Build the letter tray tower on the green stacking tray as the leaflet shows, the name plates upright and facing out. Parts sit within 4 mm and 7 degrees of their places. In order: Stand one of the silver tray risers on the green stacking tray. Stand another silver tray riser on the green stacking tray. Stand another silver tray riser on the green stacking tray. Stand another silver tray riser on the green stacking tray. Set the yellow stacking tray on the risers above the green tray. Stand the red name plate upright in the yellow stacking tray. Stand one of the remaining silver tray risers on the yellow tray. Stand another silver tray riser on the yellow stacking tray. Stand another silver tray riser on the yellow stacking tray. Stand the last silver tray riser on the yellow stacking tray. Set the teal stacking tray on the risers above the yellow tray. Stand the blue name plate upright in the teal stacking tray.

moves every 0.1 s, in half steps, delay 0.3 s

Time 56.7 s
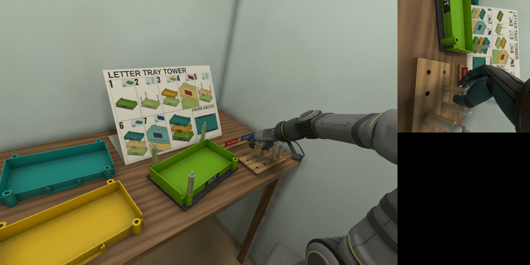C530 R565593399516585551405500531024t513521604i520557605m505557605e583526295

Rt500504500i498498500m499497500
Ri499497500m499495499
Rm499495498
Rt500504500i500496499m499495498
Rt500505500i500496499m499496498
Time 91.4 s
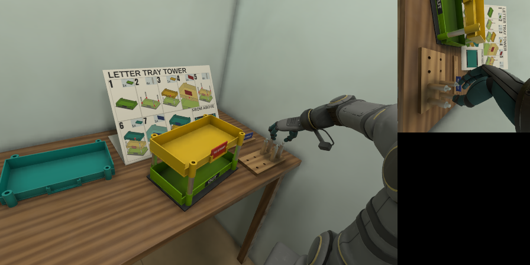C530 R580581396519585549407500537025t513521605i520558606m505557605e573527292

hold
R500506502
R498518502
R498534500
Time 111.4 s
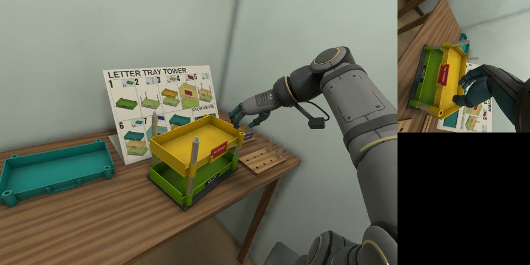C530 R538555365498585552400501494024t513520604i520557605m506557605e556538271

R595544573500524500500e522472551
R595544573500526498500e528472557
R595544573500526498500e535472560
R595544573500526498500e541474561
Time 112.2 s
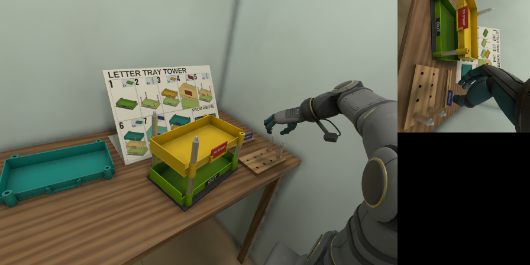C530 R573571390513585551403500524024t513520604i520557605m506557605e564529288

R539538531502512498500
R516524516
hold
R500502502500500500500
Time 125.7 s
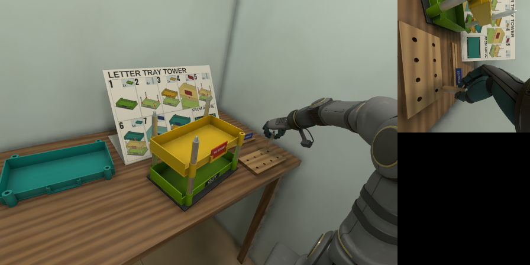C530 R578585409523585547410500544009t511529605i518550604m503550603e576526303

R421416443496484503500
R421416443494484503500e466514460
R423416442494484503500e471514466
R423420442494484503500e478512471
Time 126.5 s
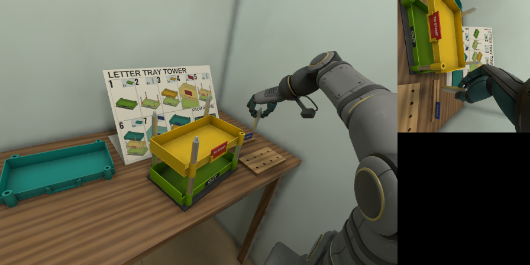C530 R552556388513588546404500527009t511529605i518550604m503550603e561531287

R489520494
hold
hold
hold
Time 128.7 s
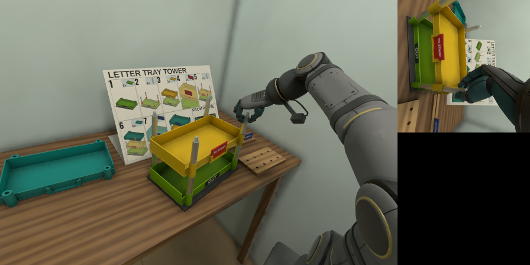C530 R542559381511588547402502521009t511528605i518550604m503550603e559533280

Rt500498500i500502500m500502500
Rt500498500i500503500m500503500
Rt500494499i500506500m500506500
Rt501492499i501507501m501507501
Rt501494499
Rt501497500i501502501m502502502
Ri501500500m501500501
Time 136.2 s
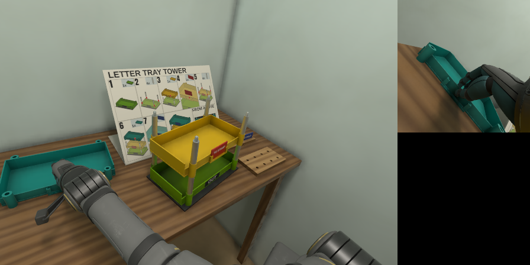C530 R423603346467588533437453562000t514533605i520546605m504543603e523574274

R500466502
R500450502
R502450502
R502464500
hold
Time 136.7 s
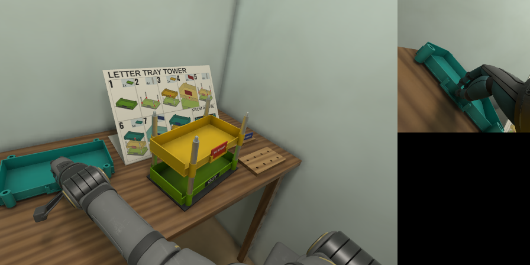C530 R423601346467588533437453562000t514533605i520546604m504543603e523574274

hold
hold
R500498502
Re502492502
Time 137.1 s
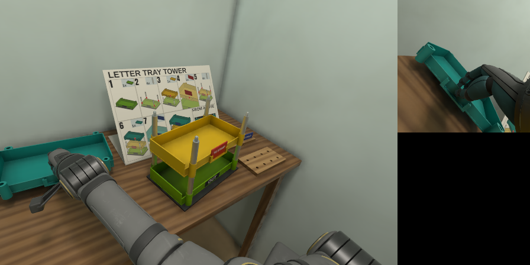C530 R423594346467588533437453562000t514533605i520546604m504543603e524571275

Re503480508
Re507470509
R502492498e509470509
R507474493e512470502
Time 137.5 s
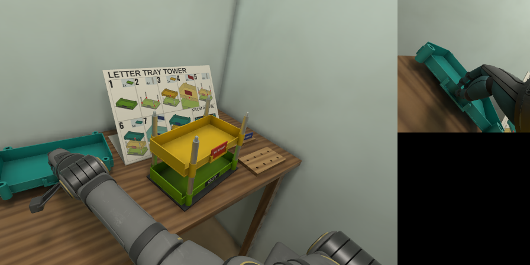C530 R423594346467588533437453562000t514533605i520546604m504543603e524571275

R514450486
R523418477500498500500
R532396471
R540382472502496500500
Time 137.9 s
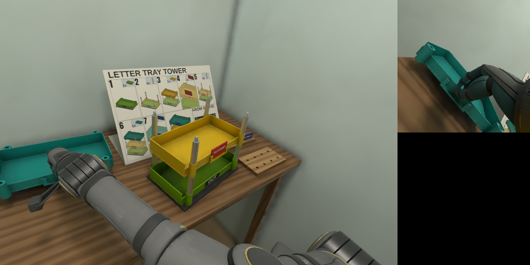C530 R423593346467588533437453562000t514533605i520546604m504543603e525566277

R547380475502496500500
R556382484
R565384491500498500500
R575390499500496500500
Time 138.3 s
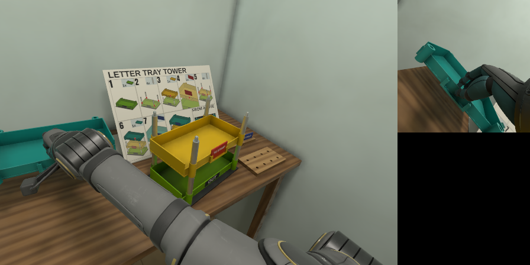C530 R429575341466588533436453561000t514533605i520546604m504543603e531558274

R582394506
R591404513500496502500
R600416518500496502500
R611436527500494500500
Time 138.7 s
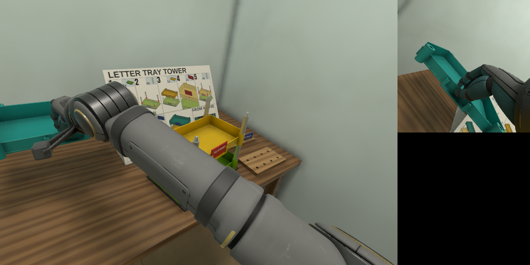C530 R441555339466588532435453560000t514533605i520546604m504543603e540548273

R618456534502492500500
R623476541502492500500
R624490545500492500500
R626500545500492498500
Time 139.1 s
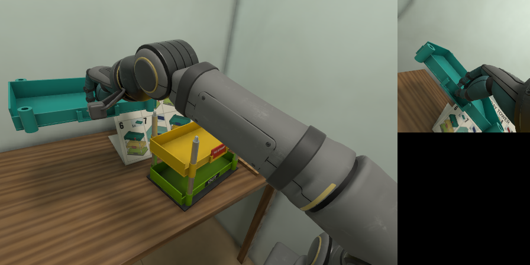C530 R456542341464588531434452558000t514533605i520546604m504543603e554538273

R626504545500490498500
R627506542500490500500
R627506542500490500500
R627510540500490500500
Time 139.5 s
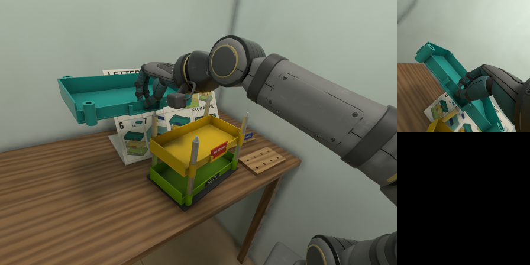C530 R480539349463588529430453554000t514533605i520546604m504543603e572532274

R627512540502490500500
R622516537502490500500
R612516534500492500500
R589514526500494500500
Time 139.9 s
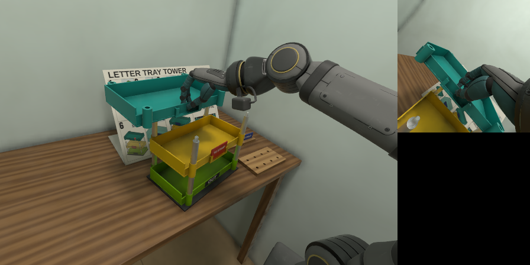C530 R499541356461588527427453550000t514533605i520546604m504543603e585532273

R561508519500496500500
R532502510
R513500506
hold
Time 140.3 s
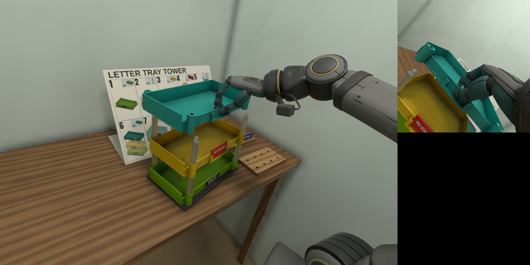C530 R519544362460588524425453546000t514533605i520546604m504543603e593533273

hold
hold
hold
hold
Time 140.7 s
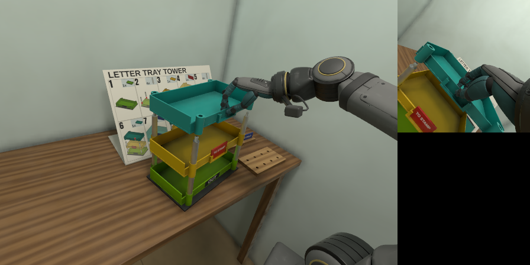C530 R523545363460588524424453545000t514533605i520546604m504543603e594534273

R498498502
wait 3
R500500502
R498506502
R498510502e493500495
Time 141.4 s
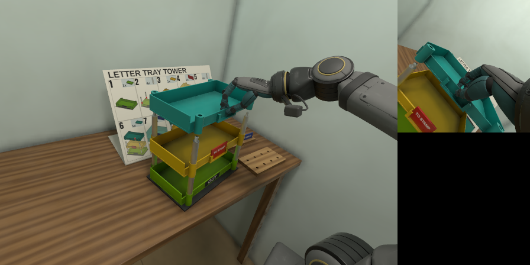C530 R523545363460588524424453545000t514533605i520546604m504543603e594534273

R498512502500502498500
R500512502
R500512502
R500512502
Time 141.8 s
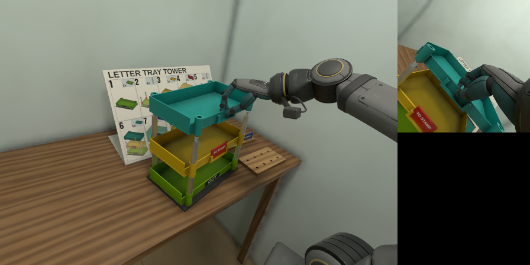C530 R523546363460588524424453545000t514533605i520546604m504543603e594534273

R500512502e497502496
R500512502e493502495
R500512502e491502493
R500510500e493500495
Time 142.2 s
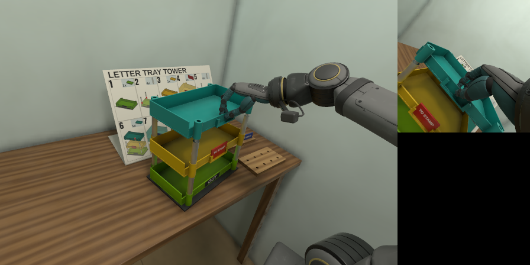C530 R523548363461589524424454546000t514533605i520546604m504543603e593534272

Re497500496
hold
hold
Rt501515495i497490496m500498499
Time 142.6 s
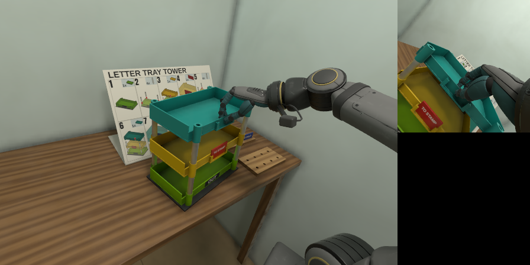C530 R523550363461589524424454546000t514533605i520546604m504543603e592534271

R498500502t500505499i499497499m500499500
Rt500499500i500501500m500500499
R498496502t500498500m500500499
R498476502t500498499i500501499m500501499
R500452502t500498500i500502500m500502500
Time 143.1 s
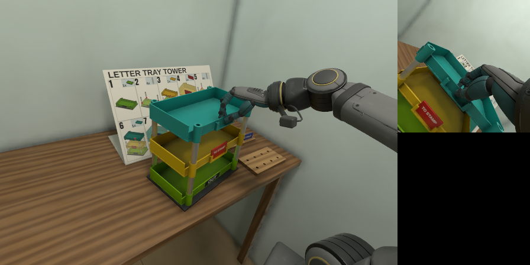C530 R523550363461589524424454546000t514533605i520547605m504545604e592534271

R501428504t500494500i500506500m500506501
R503418508t499489500i500511501m500512502
R514430528502502500500i500508501m501511502
R529454550504506499500t499494499i500505500
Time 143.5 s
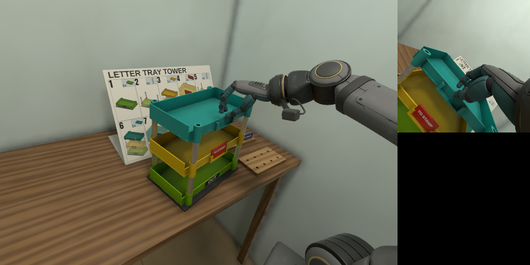C530 R523547363461589525424454546004t514530605i520548604m504546603e591534271

R548484580508510501500i500502500m502503501
R559504601510514501500
R567518612510516501500
R569524615510516497500
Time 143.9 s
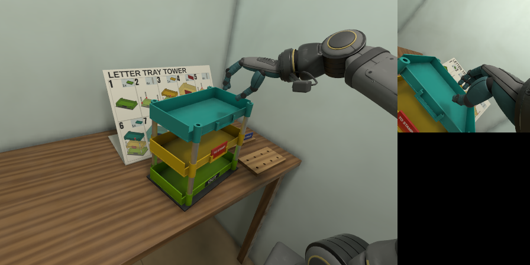C530 R526534368462588526425453546025t513520605i520557605m504557605e589531276

R569524615505516495500
R569524617499516494500
R568522620491516491500
R568524620482516488500
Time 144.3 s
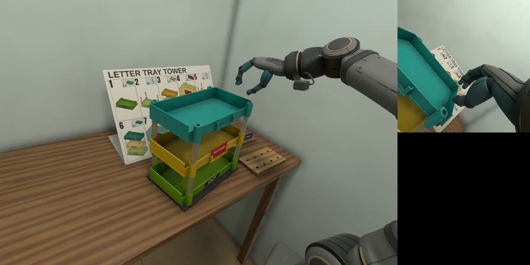C530 R538537388465587535429451550026t513520604i520558605m506558605e588528285

R568522620478516485500
R567526618474516486500
R562540610474516486500
R554560597476516487500
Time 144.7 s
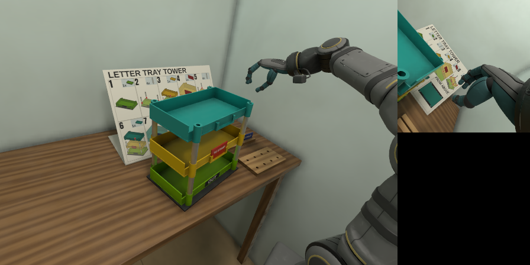C530 R550541408473591531431459560026t513520604i520558605m506558605e583526301

R536588570482514488500
R522610541489512492500
R508628517493508493500
R501632506495508495500
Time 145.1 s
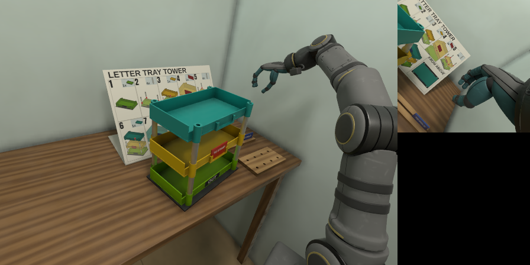C530 R561549427483597518434475571026t513520604i520558605m506558605e579531325

R498632502495508497500
R498626500495508497500
R498602498
R498574498497504496500
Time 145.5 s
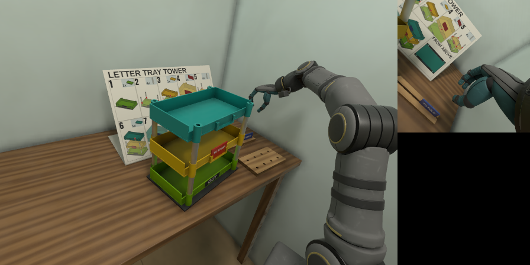C530 R563571430488598514437481576026t513520604i520558605m506558605e578533328

R500540500
hold
hold
hold
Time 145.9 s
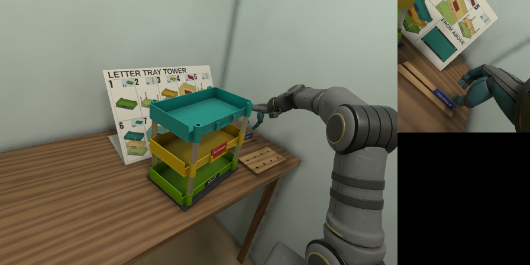C530 R563589430490599513440484578026t513520604i520558605m506558605e577533329

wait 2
R500520498
R499540496500498500500
R499554496
R500550498
R500534500
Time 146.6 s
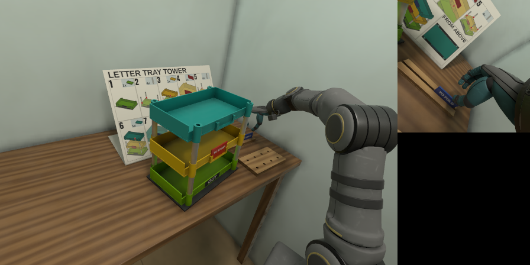C530 R563590430490599513440484578026t513520604i520558605m506558605e577533329

hold
hold
hold
Rt499502500i500498500m500497500
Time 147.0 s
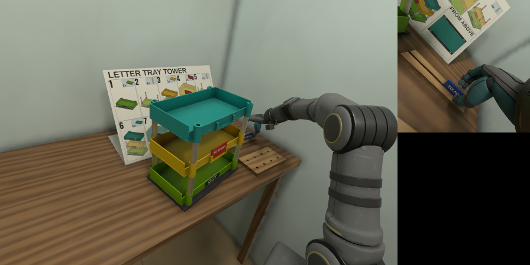C530 R563599429490599512439484578026t513520604i520558605m506558605e577534331

Rt499504500i500495500m500494500
hold
Rt500504500i500495500m500494499
Rt500503500i500495500m500494499
Rt500503500i500495500m500495500
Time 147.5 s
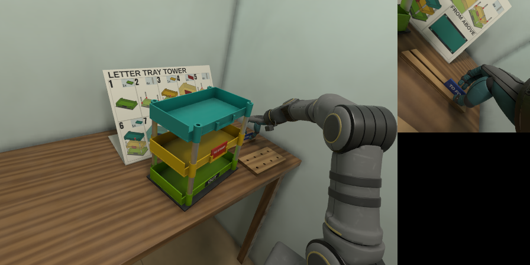C530 R563599429490599512439484578020t512522604i520555605m506555606e577534331

Rt500503500i500495500m500496500
Rt500504500i500495500m500496500
Rt500504500i500495500m500495500
Rt500504500i499494500m500495500
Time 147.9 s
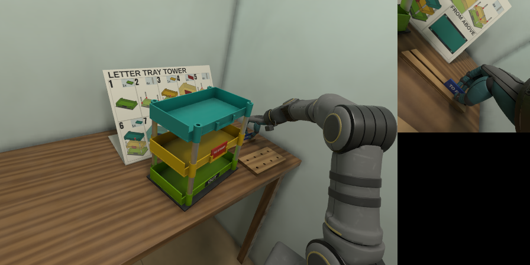C530 R563599429490599512439484578011t513526604i520550605m506548605e577534331

Rt500504500
Rt500504501m499500500
Rt500503499i499497499m499498499
Rt501508497i499495498m499495497
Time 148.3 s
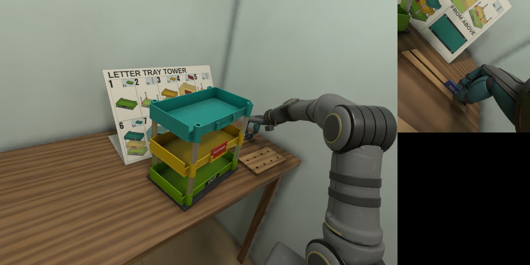C530 R563599429490599512439484578002t513530604i520544606m506544606e577534331

Rt501513494i498493497m500492496
hold
R502496500t501513495i498493497m499493497
R502482500
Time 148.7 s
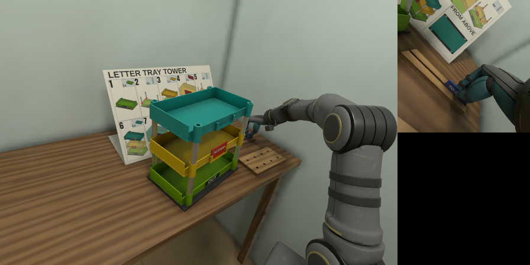C530 R563599429490599512439484578000t513531604i520543606m505543605e577534331

R502460498
R507430493
R514404486500498500500
R521386481
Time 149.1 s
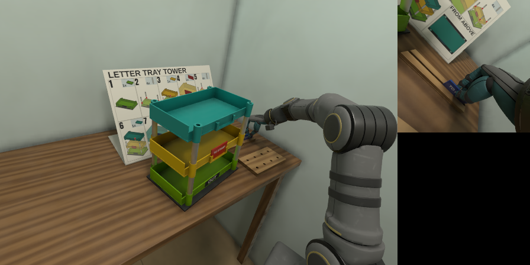C530 R563598430490599512439484578000t513531604i520543605m505542605e577534331

R523378478498496498500
R525376476498496498500
R527374476
R527374476498496500500
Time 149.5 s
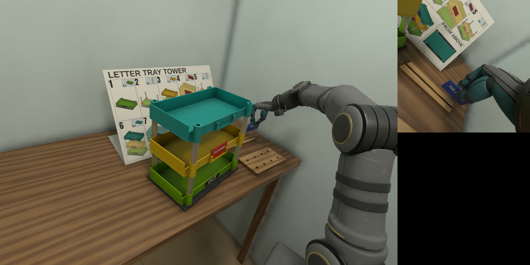C530 R566581427490599513439484577000t512531604i520542605m505542605e578532326

R525374478
R523376477498496500500
R518378473498496498500
R505394463498496498500
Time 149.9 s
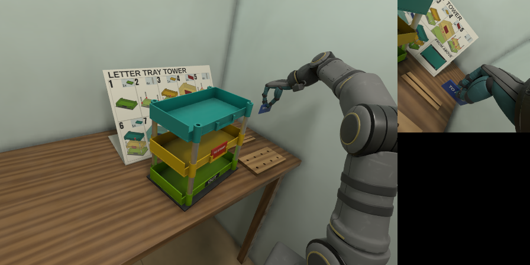C530 R570562423491599512437485576000t512531604i520542605m505542605e580531324

R485414450498494498500
R456444432500494500500
R431470417500492500500
R416492409498494500500
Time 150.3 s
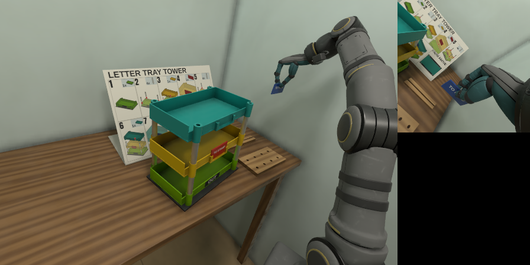C530 R573538417491599510435487575000t512531604i520542605m505542605e581532328

R410502406498494498500
R408506406498494498500
R408506406498492498500
R410506408498492498500
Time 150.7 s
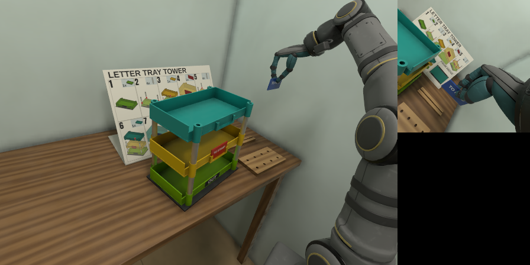C530 R562533403491599510432487572000t512531604i520542605m505542605e580528315

R410506408498492498500
R408506408498492498500
R408506408
R413510412496494499500e506508457
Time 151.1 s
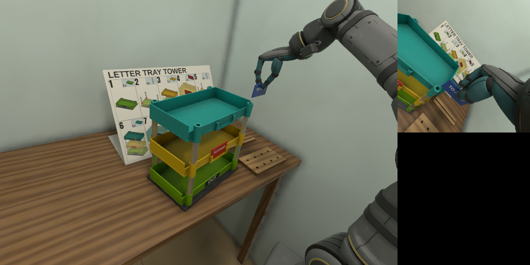C530 R546534386492599509429488570000t512531604i520542605m505542605e583526299

R419514417498494498500t500513496m500493496
R439522438
R458524460498496500500
R479518483
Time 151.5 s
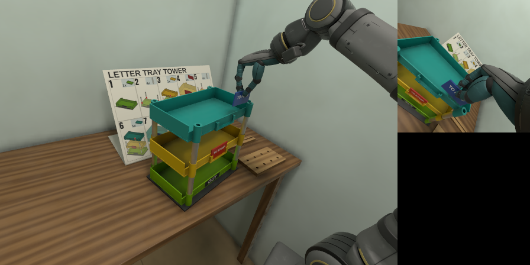C530 R530536369493599507426490567000t512531604i520542605m505542605e586527289

hold
hold
R500500502
hold
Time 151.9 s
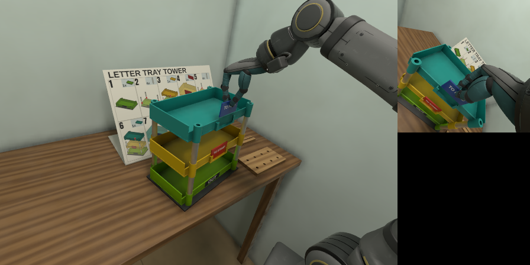C530 R523539362493600506425490566000t512531604i520542605m505542605e587528285

hold
R498504502502500500500
R498510502504502499500
R498512502
R498510502500502500500
R499506504
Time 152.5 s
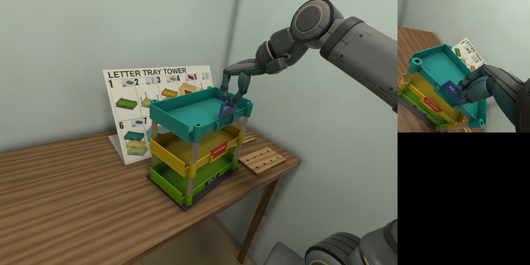C530 R523540362493600507425490565000t512531604i520542605m505542605e587528285

R497504505498500502500
R499504504498500502500
R499504504
R501504504
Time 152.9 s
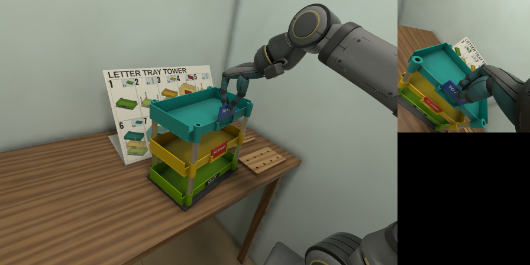C530 R523541362493599508426490566000t512531604i520542605m505542605e588529284

R503504504t501513495i499494498
R503504504
R500506502502500498500
R498508500504500497500
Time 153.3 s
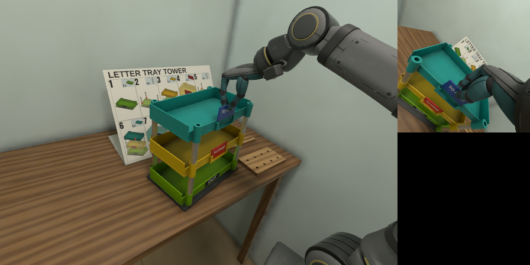C530 R523542363492599507426489566000t512531604i520542605m505542605e588529284

R498512498503500495500
R498514498503500495500
R498514500
R500514500
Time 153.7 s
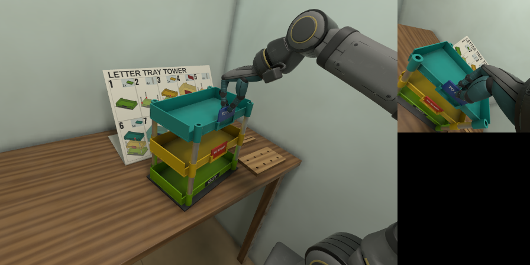C530 R523543363493599508426489566000t512531604i521542606m505542605e588529284

R500514502
hold
hold
hold
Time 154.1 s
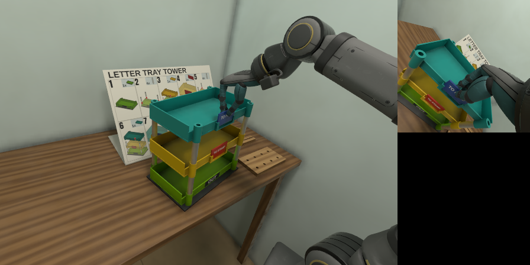C530 R523546362495599509425490566000t512531604i521542606m505542605e588529282

Rt500510496i498496498m499495497
Rt500504499i499499499m500498499
Rt500499500i500501500m500501500
Rt500499500m500501500
Rt500498500i500502500m500502500
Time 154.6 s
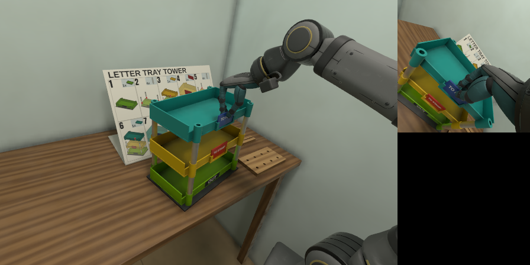C530 R523547362494599509425490566000t512531604i520542605m505542605e588529282

Rt500498500i500502500m500502500
Rt500494500i500507500m500507500
Rt500490500i500514500m500513500
Rt501485500i500517500m500517500
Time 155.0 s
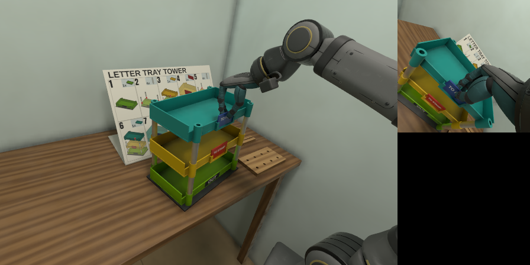C530 R523547362494599509425490566002t512529604i520544606m505544606e588529282

Rt501483500i500519500m500519500
Rt500486500i500515500m500515500
Rt500493500
hold
